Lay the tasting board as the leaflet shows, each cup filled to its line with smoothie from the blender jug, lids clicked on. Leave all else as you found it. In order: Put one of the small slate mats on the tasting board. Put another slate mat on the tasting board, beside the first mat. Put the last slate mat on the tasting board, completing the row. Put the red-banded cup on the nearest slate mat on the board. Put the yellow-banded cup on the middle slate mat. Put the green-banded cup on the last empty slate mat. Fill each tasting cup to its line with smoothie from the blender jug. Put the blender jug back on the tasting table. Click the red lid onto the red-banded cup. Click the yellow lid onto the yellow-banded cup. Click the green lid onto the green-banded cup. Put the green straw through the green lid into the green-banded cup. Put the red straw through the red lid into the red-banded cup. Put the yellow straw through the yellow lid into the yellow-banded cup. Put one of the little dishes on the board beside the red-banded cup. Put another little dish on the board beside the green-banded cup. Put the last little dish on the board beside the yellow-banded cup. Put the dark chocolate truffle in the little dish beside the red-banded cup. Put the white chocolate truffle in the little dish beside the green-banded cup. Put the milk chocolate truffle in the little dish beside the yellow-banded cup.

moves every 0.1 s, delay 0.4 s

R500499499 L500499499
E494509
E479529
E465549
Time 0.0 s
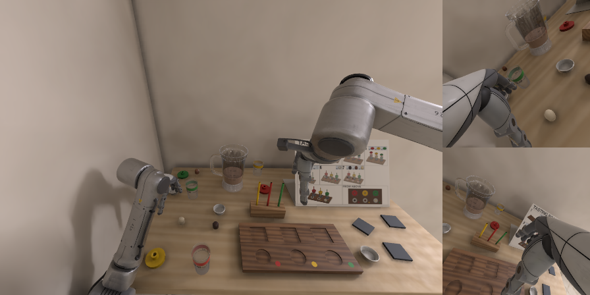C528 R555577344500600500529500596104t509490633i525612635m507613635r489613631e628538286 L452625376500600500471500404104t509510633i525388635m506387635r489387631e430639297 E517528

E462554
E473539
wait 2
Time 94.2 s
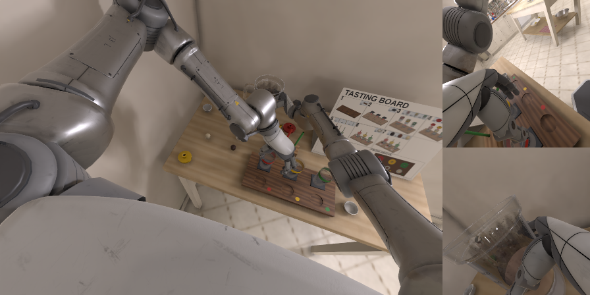C558 R554652414411534530532500595104t508481628i524620631m506619632r489615631e587601294 L547638320499600500416499555069t512492634i526407635m507407636r489457571e457541358 E521558

Ri500501499m500495500r500496500
Rm500495500r500501500
Rm500494500
hold
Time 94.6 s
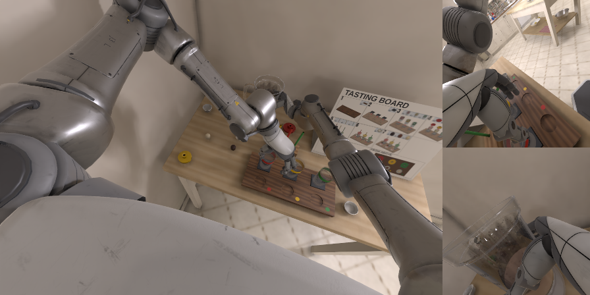C558 R554652414411534530532500595104t508482628i525616633m506613635r489608632e587601294 L547638320499600500416499555069t512492634i526407635m507407636r489457571e457541358 E521558

Rt500508503i500496502m500498501r500499500
Rt500522505i499488503m500494500r500497501
Rt500533505i499481504m500489500r500495501
Rt499531503i499483503m500486500r500494501
Rt499534503i500482505m500481499r500493501
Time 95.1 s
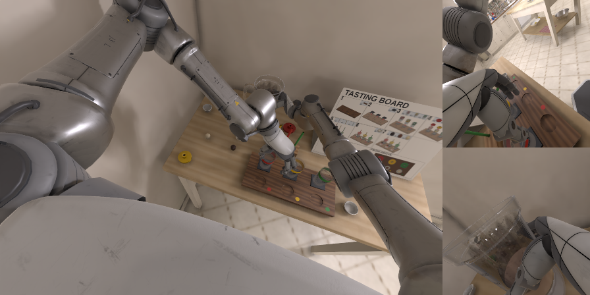C558 R554652414411534530531500595104t508481628i525617632m506607635r489608631e587601294 L547638320499600500416499555069t512492634i526407635m507407636r489457571e457541358 E521558

Rt499534503
Rt499535503
Rt499536503i499479504m500484499r500495500
Rt499536503
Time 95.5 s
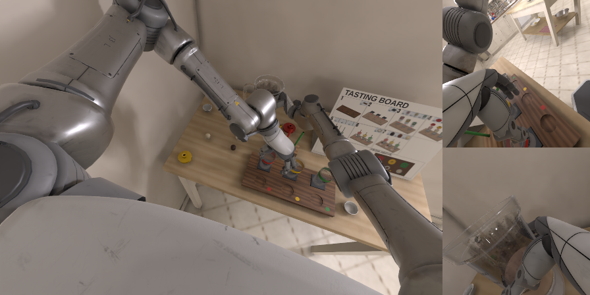C558 R554652414411534529531500595103t509489631i524610634m506607635r489608631e587601294 L547638320499600500416499555069t512492634i526407635m507407636r489457571e457541358 E521558

R499489497t499536503i499480504 L507503495
R499476498t499536503i499482504r500494501e521496494 L517508490
R500459499497499500500t498535503m500483499r500493501e536481497 L526515481
R501446498491497500500t498535503i499480505e543461505 L532520471
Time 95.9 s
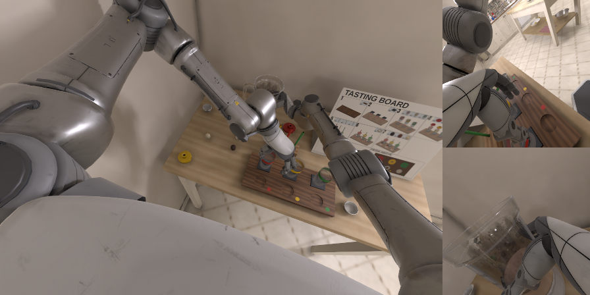C558 R554652414411534530532500595104t509487631i525612635m507605635r489606632e587601294 L547638320499600500416499555069t512492634i526407635m507407636r489457571e457541358 E521558

R501440496487496500500t498535503e542445511 L530522464500497499500
R501439495484496501500t498534502r501493501e532439516 L525520460500492498500
R499439494482495500500t498534503r501494501e521440515 L517517460500487498500
R497439492482495499500t497534502e513445514 L511513462500484497500
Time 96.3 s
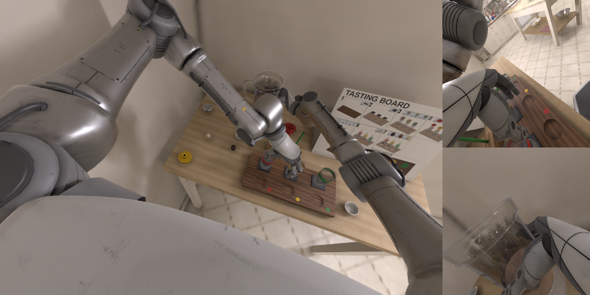C558 R554645413411535528531502595104t509488631i525613634m506606635r488607631e597599291 L554642316499600500416499555069t512492634i526407635m507407636r489457571e463547356 E521558

R496440488482495499500t497534502e509450509 L507511464500481496500
R496443482482494499500t497533502e505455508 L505509464500480496500
R495452472482494499500t496532502e508461501 L502508465500480496500
R495463462482494499500t496532503i497472507e512467495 L499509466500481496500
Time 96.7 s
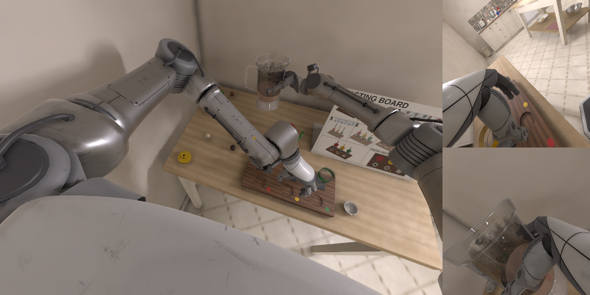C558 R554622412409539515525524594104t508487632i526618633m505607635r488608631e612574296 L565651302499600499411500546069t512492634i526407635m507407636r489457571e469571351 E521558

R496482454482494499500t496532502e513478492 L494511470500481496500
R496498450482494498500t496532503m501480500e512487491 L487513474501480497500
R496511450483494498500t496532502e512495489 L481515480501480497500
R497519451485495498500t495531502e510499491 L476516485501481497500
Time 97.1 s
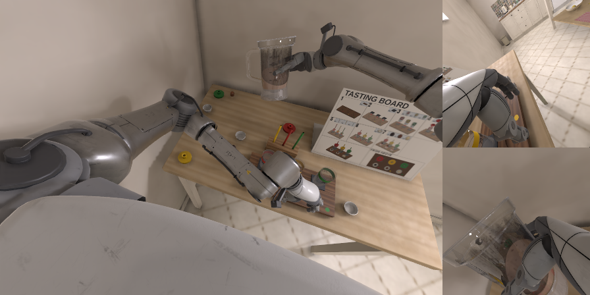C558 R553601404409542498520548586104t509488632i526619632m506608635r489609631e618554297 L568655287504600499402504520069t512492634i526407635m507407636r489457571e467598339 E521558

R497522452489496499500t495531502i498473506m501480499 L473516491501481497500
R498521451t495530502 L472515495502481497500
R499522449498498500500t494530502i498473506m501479499r501491502 L471516498502480497500
R500519448t494529502 L471515500502480497500e470518470
